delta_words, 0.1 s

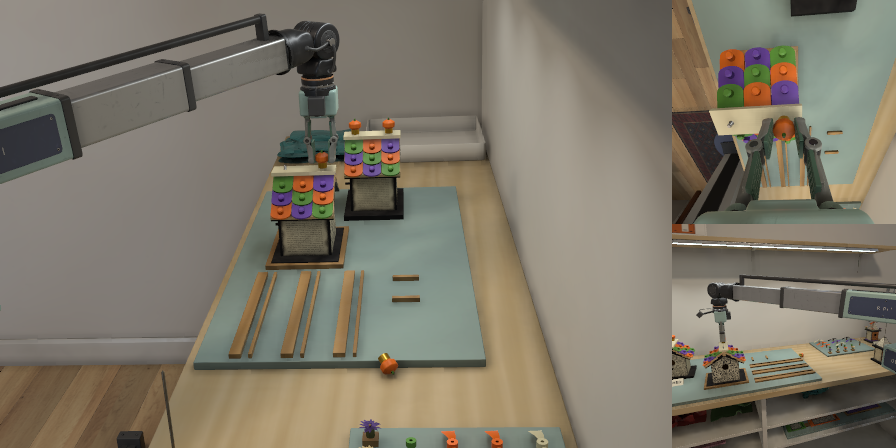R -55 510 1701, 0 100 0, 100 0 -9, 26. Base. Camera 730, -2 36 93, 100 5 0

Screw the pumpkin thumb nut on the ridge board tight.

R cw 37 close 3
